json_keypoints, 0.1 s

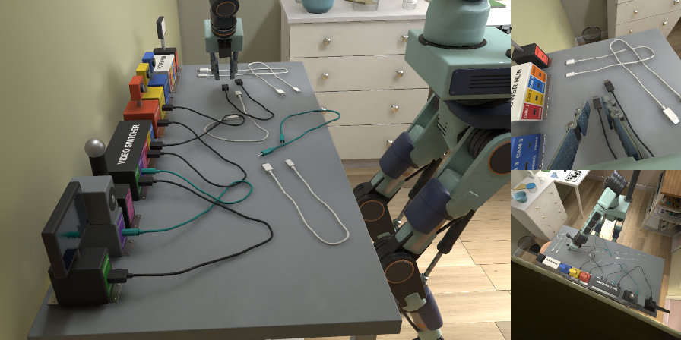R 568 -201 859, 4 -57 -82, -100 -8 0, 30. Base. Camera 516 1093 1313, -2 -86 -51, -100 3 -2
{"arm": {"points": [562.8, -133.0, 957.6, 592.8, -199.2, 858.9, 543.0, -203.1, 859.0]}, "base": [0.0, 0.0, 0.000]}

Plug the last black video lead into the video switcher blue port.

{"arm": {"points": [564.7, -136.8, 940.6, 592.3, -203.4, 841.9, 546.3, -206.6, 842.0]}, "base": [-0.1, 0.0, 0.000]}
